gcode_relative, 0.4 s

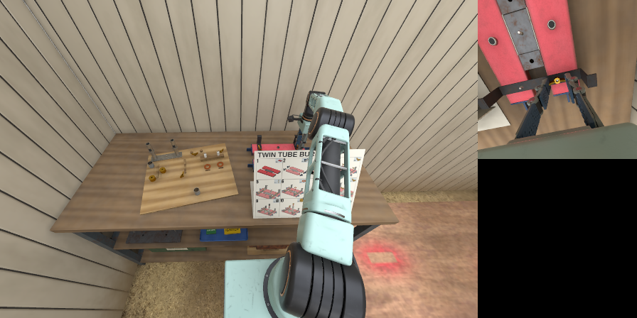R 685 -227 57, 0 -1 -100, 100 2 0, 35. Base. Head -2 48. Camera -1 132 729, 66 -2 -75, -3 -100 0

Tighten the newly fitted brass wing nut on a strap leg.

G91 G1 X0.0 Y0.0 Z0.0 A0.0 B-0.1 C-4.7 S0.3
